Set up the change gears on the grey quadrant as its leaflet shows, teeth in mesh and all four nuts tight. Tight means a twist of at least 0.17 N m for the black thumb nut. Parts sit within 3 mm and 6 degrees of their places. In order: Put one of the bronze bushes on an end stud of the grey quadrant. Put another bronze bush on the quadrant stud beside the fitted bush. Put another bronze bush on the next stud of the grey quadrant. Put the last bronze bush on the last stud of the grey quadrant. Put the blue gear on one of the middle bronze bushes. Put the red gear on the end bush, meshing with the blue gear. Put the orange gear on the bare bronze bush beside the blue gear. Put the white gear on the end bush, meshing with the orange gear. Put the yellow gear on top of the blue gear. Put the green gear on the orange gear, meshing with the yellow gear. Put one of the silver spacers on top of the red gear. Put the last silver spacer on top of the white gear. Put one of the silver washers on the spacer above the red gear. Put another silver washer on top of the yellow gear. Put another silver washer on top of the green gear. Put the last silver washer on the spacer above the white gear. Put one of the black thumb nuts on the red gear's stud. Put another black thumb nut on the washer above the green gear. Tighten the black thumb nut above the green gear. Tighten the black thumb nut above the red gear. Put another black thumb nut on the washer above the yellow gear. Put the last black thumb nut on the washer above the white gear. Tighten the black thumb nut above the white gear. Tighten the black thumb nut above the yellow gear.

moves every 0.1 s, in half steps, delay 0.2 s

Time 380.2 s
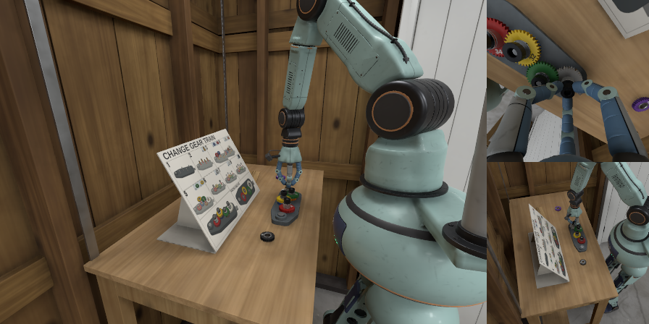C517 R541584459500600500535500594017t500483646i514509646m485508646e551440430

R499500498500610500500
R500498500500612500500t500509495i489494494m512492493
R500500500500612500500
R500500500500610500500
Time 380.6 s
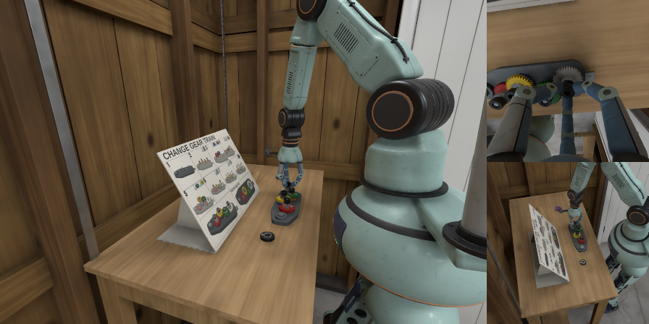C517 R541584459500600500593500537017t500483646i514509646m486508646e551440430

R500498500500612500500
R498500501500612500500
R498500501500612500500
R500498500500612500500
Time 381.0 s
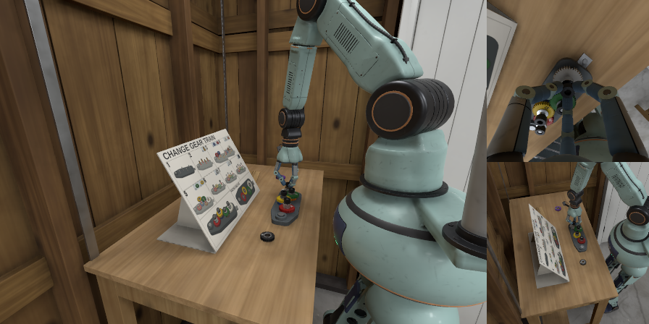C517 R541584459500600500590500456017t500483645i514508646m486508646e551440430

R500498500500582500500
R500500500502538499500
hold
R500498500500500500500
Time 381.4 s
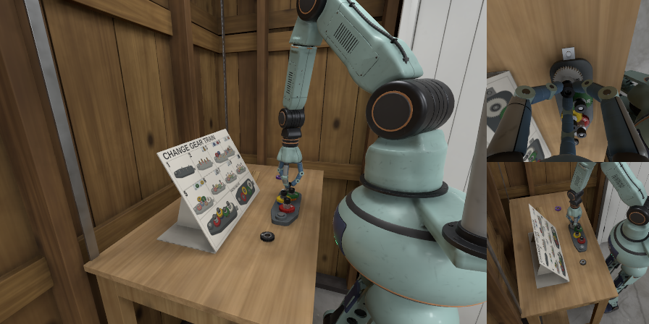C517 R541584459500600500551500414017t500483645i514508646m486508646e551440430

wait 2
Rt500509496
Rt500504498i494497497m506496497
Rt500499500i501500500m499500500
Rt500498500i502501500m498501500
Rt500497500i502501500m498501500
hold
